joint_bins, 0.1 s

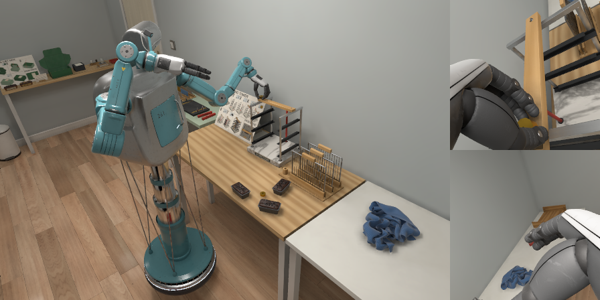R joints 84 52 -22 122 76 -93 103, 419 -198 1549, 35 80 -49, 92 -39 1, 96, tips 15 -12 123, 21 106 124, 4 106 125. L joints 37 25 59 87 15 -107 -57, 379 606 1126, 1 0 -100, -100 0 -1, 16, tips 20 -30 124, 24 -58 124, 6 -62 125. Torso joints 495. Base. Camera 952 -1103 1871, -38 76 -52, 91 40 -8

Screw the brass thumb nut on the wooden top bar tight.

128 128 128 128 128 128 128 255 128 128 128 128 128 128 128 128 128 128 128 128 128 128 128 128 47 129 129 128 128 128 128 128 127 128 128 128 128 128
